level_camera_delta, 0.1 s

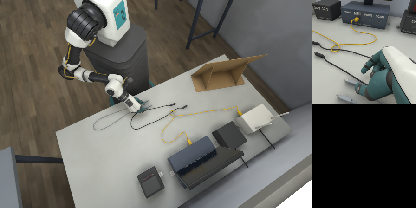R -62 835 335, 54 82 20, 45 -9 -89, 13, tips 15 27 124, 15 67 125, 7 44 74, -10 40 66, -21 39 60. Base. Camera 1682, 1 92 39, 100 -1 0

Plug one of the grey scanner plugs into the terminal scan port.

R504503503500500500497t500503500i500498500m499500500r500500499l500500500
